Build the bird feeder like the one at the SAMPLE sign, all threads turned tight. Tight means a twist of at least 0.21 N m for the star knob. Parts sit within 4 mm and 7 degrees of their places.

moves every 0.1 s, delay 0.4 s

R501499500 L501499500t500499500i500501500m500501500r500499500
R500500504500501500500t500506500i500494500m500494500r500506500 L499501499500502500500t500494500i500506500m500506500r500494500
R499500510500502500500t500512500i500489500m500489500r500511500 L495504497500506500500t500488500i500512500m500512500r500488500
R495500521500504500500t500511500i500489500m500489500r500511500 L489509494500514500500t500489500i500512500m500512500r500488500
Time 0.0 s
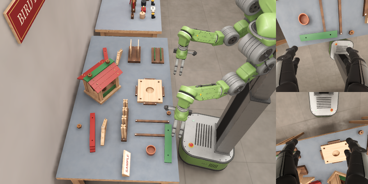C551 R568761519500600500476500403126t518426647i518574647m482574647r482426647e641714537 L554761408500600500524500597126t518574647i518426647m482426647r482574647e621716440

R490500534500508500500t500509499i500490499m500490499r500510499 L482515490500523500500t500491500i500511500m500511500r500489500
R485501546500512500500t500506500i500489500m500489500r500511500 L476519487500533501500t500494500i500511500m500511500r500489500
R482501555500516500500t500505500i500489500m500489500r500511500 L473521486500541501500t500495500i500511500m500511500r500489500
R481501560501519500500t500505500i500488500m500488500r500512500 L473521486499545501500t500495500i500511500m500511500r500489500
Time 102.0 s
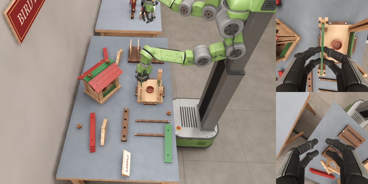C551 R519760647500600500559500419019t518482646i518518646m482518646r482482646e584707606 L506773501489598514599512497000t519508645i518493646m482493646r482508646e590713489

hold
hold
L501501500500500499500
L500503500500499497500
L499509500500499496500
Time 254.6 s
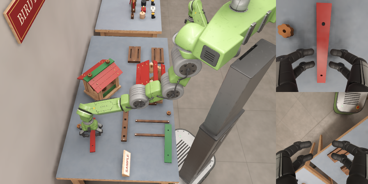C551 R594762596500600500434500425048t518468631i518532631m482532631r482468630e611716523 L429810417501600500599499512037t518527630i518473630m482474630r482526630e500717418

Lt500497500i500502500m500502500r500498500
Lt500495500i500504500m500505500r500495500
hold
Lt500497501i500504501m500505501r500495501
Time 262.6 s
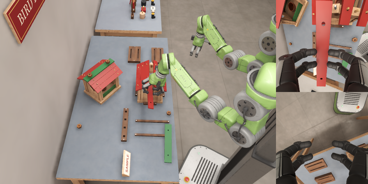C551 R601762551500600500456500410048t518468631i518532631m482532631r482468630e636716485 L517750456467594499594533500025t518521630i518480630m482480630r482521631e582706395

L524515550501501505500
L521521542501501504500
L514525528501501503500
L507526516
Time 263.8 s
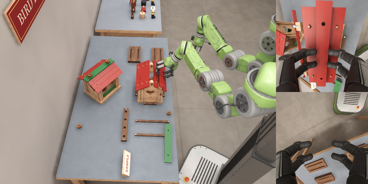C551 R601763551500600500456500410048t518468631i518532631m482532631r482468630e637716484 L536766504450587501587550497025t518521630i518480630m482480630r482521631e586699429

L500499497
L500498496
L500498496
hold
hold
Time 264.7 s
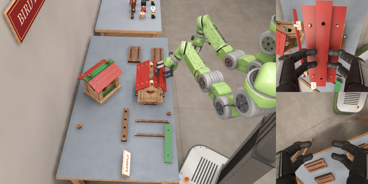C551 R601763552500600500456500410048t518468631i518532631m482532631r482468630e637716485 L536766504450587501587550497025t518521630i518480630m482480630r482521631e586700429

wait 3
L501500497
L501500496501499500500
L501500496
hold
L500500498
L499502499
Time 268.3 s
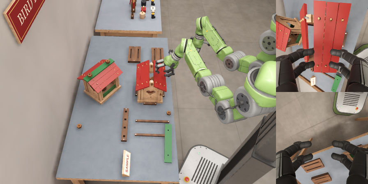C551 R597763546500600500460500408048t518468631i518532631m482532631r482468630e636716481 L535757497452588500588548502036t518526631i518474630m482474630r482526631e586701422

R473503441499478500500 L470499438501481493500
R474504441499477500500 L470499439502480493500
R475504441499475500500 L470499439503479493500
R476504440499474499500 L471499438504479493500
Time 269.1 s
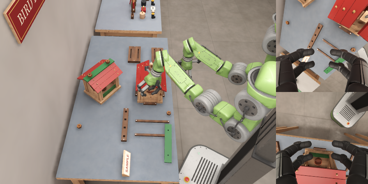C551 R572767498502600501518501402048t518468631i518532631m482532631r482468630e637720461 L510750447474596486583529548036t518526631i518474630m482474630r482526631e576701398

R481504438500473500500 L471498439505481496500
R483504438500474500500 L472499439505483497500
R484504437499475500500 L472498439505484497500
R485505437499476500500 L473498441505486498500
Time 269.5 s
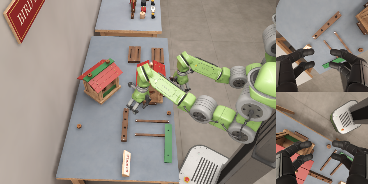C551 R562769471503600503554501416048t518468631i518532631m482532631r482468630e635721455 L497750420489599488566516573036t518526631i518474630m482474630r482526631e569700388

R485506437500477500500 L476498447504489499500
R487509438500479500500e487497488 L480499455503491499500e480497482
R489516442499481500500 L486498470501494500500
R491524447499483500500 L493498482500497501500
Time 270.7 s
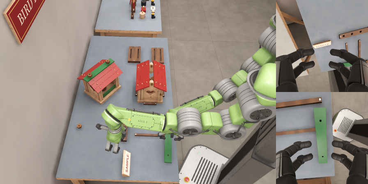C551 R545794403501600507599500489048t518468631i518532631m482532631r482468630e614720432 L473750372500600500531500595036t518526631i518474630m482474630r482526631e551694370

hold
hold
hold
hold
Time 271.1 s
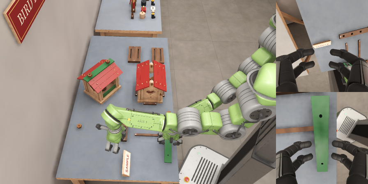C551 R545804402500600507600500491048t518468631i518532631m482532631r482468630e612721431 L473750372500600500531500595036t518526631i518474630m482474630r482526631e550694370

L502499501
L503499502
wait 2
L502499501
hold
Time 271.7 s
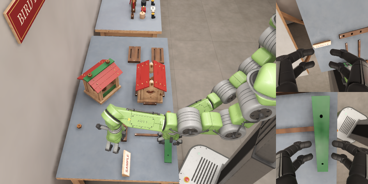C551 R545804402500600506600501491048t518468631i518532631m482532631r482468630e612721431 L473750373500600500531500595036t518526631i518474630m482474630r482526631e551694370

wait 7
R502499500
hold
hold
hold
hold
hold
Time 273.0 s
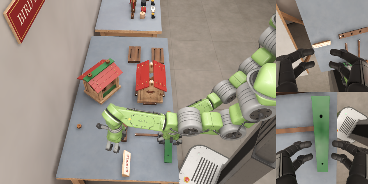C551 R545804402500600506600501491048t518468631i518532631m482532631r482468630e612722431 L473750373500600500531500595036t518526631i518474630m482474630r482526631e551694370

hold
R501503501
R501508502
R502512502499500500500
R502515502
R501513502
R501509501
hold
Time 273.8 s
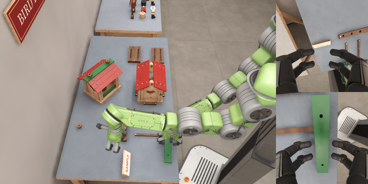C551 R545805402500600506600501492048t518468631i518532631m482532631r482468630e612722431 L473750373500600500531500595036t518526631i518474630m482474630r482526631e551694370

hold
hold
Rt500505500i500495500m500496500r500505500
hold
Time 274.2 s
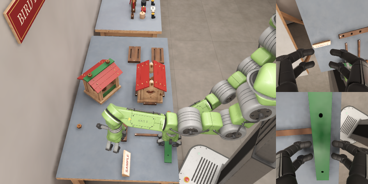C551 R545811403500600506600500491048t518468631i518532631m482532631r482468630e610722431 L473750373500600500531500595036t518526631i518474630m482474630r482526631e551694370

Ri500495500m500495500
R501500500t500505500i500495500m500495500r500505500
Rt500500499i500499500m500499500r500501500
Rt500502499i500495498m500495498r500504499
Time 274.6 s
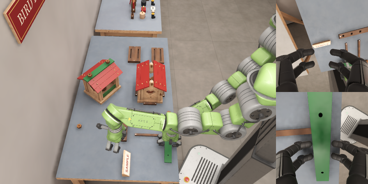C551 R545811403500600506600500491043t518470631i518530631m482530631r482470630e611722431 L474750373500600500531500595036t518526631i518474630m482474630r482526631e551694370

Rt500505498i500491496m500491496r500508497
Rt500507497i500488495m500489495r500511495
R501499501i500490496m500490496r500511496
Rt500506498
hold
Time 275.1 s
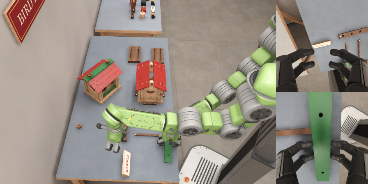C551 R545812403500600506600500492038t518472630i518527631m482527631r482473630e610722431 L473750373500600500531500595036t518526631i518474630m482474630r482526631e551694370

hold
R502494500
R503488502
R508480508
R514473516
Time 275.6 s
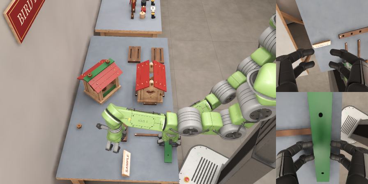C551 R545812403500600506600500492037t518473630i518526630m482526630r482473630e610722431 L473750373500600500531500595036t518526631i518474630m482474630r482526631e551694370

R520468528
R524467539
R526469548500499499500
R524471552499499499500
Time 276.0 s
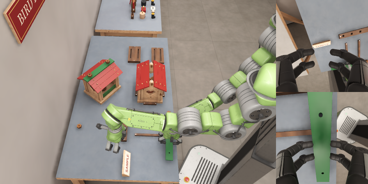C551 R547805405500600505600501492037t518473630i518526630m482526630r482473630e614723433 L473750373500600500531500595036t518526631i518474630m482474630r482526631e551694370

R520472555
R516473557
R510474558500499499500
R505473558
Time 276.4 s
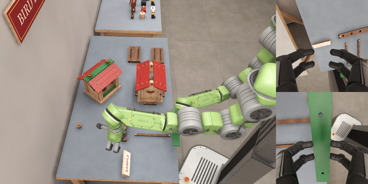C551 R557791422499600504600501492037t518473630i518526630m482526630r482473630e629727443 L474750373500600500531500595036t518526631i518474630m482474630r482526631e551694370

R498472558500499499500
R490472557500499499500
R483472556500499500500
R476472553500499500500
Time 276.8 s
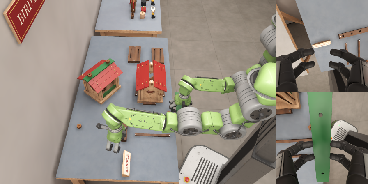C551 R563780447499600502600501493037t518473630i518526630m482526630r482473630e640725450 L474750373500600500531500595036t518526631i518474630m482474630r482526631e551694370

R470473550
R465473547500499500500
R460475543
R457478540
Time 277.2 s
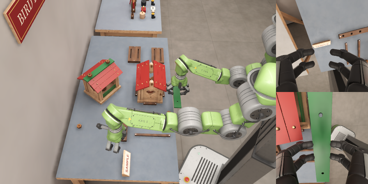C551 R557768471499600501600501495037t518473630i518526630m482526630r482473630e634720455 L474750373500600500531500595036t518526631i518474630m482474630r482526631e551694370

R456483535500499501500
R457489529
R465498521
R475506513
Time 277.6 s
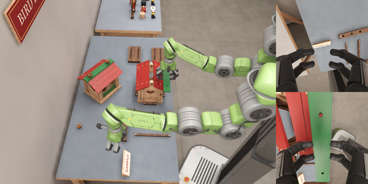C551 R541757491500600500600500496037t518473630i518526630m482526630r482473630e615710465 L473750373500600500531500595036t518526631i518474630m482474630r482526631e551694370

R487509506
R496508502
R501505500
hold
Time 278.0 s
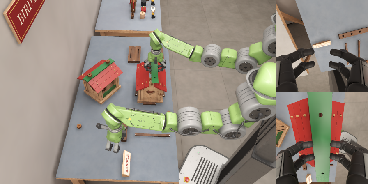C551 R524755502501600499600499497037t518473630i518526630m482526630r482473630e597699474 L473750373500600500531500595036t518526631i518474630m482474630r482526631e551694370

hold
hold
R501500500
hold
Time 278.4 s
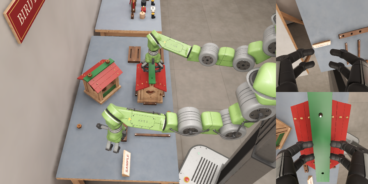C551 R521757503500600500600500497037t518473630i518526630m482526630r482473630e594698475 L474750373500600500531500595036t518526631i518474630m482474630r482526631e551694370

hold
hold
hold
hold
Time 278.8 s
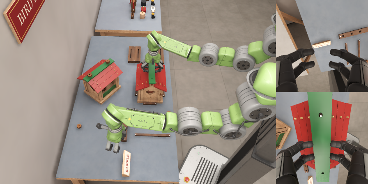C551 R521758503500600500600500497037t518473630i518526630m482526630r482473630e594698475 L473750373500600500531500595036t518526631i518474630m482474630r482526631e551694370

hold
Rt500506497m500491498
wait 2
R502500500
R502501500
R502503500500501501500
R502504500
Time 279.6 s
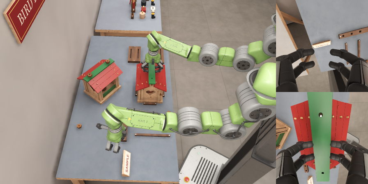C551 R521758503500600500600500497037t518473630i518526630m482527630r482474630e594698475 L473750373500600500531500595036t518526631i518474630m482474630r482526631e551694370

R502505500
R501504500
R501504500
R502504501
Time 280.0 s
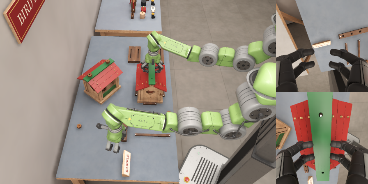C551 R521758503499600500600501496037t518473630i518526630m482527631r482474630e594699475 L473750373500600500531500595036t518526631i518474630m482474630r482526631e551694370

R502504500
R502504500
R502503500
hold
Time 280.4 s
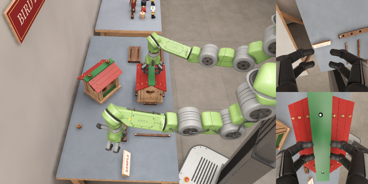C551 R521761503499600500600501496037t518473630i518526630m482527631r482474630e594700475 L473750373500600500531500595036t518526631i518474630m482474630r482526631e551694370

hold
R502499501
R502498501
R502494500
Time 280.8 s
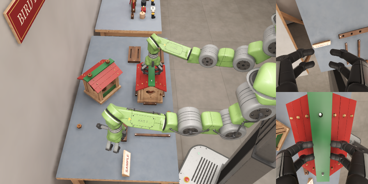C551 R521763503499600500600501496037t518473630i518526630m482527631r482474630e594701475 L473750373500600500531500595036t518526631i518474630m482474630r482526631e551694370

R502491500501500500500
R502489500
R502490500
R501492500
Rt500506498i500490497m500490496r500510496
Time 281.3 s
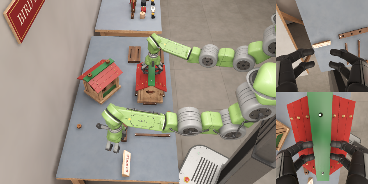C551 R521761503499600500600501496037t518473630i518526630m482527631r482474630e594700475 L473750373500600500531500595036t518526631i518474630m482474630r482526631e551694370

R502498500
hold
hold
hold
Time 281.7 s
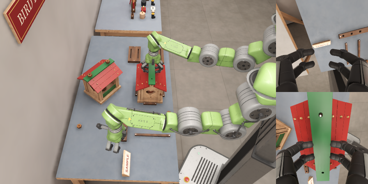C551 R521758503499600501600501496037t518473630i518526630m482527631r482474630e594699475 L473750373500600500531500595036t518526631i518474630m482474630r482526631e551694370

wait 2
R501499501499500500500
R501501501499499499500
R501502501499499499500
R502504500
R502504500
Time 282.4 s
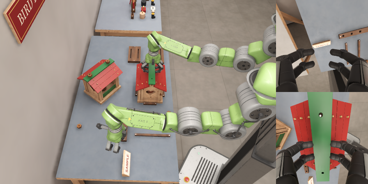C551 R521758503499600501600501496037t518473630i518526630m482526630r482474630e594699475 L473750373500600500531500595036t518526631i518474630m482474630r482526631e551694370

R502504500
R502503500
R502504500
R502504500
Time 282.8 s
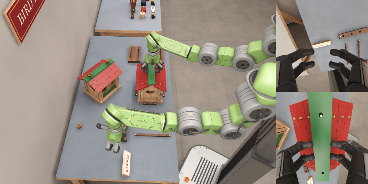C551 R521760504500600499600500497037t518473630i518526630m482526630r482474630e593698476 L473750373500600500531500595036t518526631i518474630m482474630r482526631e551694370

R502504500
R502503500
hold
hold
